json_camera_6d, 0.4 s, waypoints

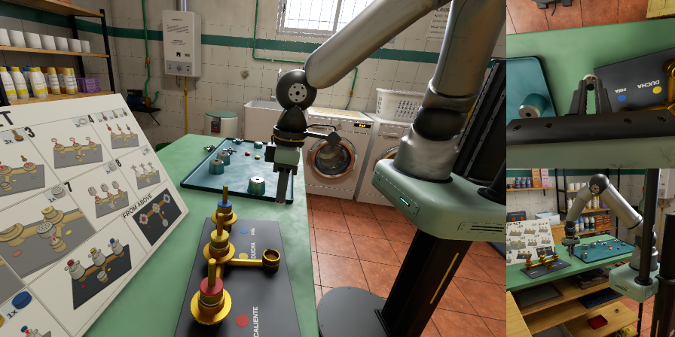R 64 57 542, -8 92 39, -16 38 -91, 11. Base. Camera 1210, 8 -92 -39
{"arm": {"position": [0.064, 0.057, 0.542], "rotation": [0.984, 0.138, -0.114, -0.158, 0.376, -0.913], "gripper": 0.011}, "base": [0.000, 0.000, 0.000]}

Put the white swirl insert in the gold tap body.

{"arm": {"position": [0.042, 0.096, 0.439], "rotation": [0.984, 0.138, -0.113, -0.157, 0.372, -0.915], "gripper": 0.000}, "base": [0.000, 0.000, 0.000]}
